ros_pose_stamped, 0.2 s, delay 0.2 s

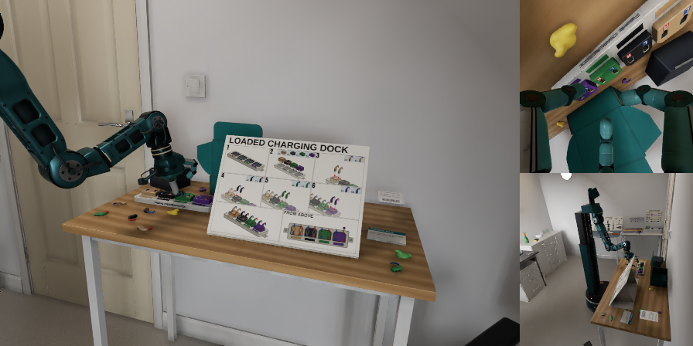R 558 -171 92, 70 2 -71, 65 38 65, 50, tips 0 -42 149, 25 15 138, -26 15 137. Base. Camera -416 -767 446, 91 31 -27, 33 -94 3
pose: {position: {x: 0.5582, y: -0.1707, z: 0.0921}, orientation: {x: 0.510, y: 0.772, z: 0.219, w: 0.309}}
gripper: {position: 0.0503}
thumb: {thumb_x: 0.0000, thumb_y: -0.0415, thumb_z: 0.1488}
index: {index_x: 0.0253, index_y: 0.0146, index_z: 0.1375}
middle: {middle_x: -0.0257, middle_y: 0.0148, middle_z: 0.1374}
base: {forward: 0.0000, left: 0.0000, turn_left: 0.000}

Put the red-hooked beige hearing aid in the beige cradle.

pose: {position: {x: 0.5343, y: -0.1743, z: 0.0947}, orientation: {x: 0.706, y: 0.571, z: 0.246, w: 0.337}}
gripper: {position: 0.0322}
thumb: {thumb_x: 0.0000, thumb_y: -0.0252, thumb_z: 0.1367}
index: {index_x: 0.0205, index_y: 0.0120, index_z: 0.1364}
middle: {middle_x: -0.0203, middle_y: 0.0120, middle_z: 0.1363}
base: {forward: 0.0001, left: 0.0000, turn_left: 0.000}
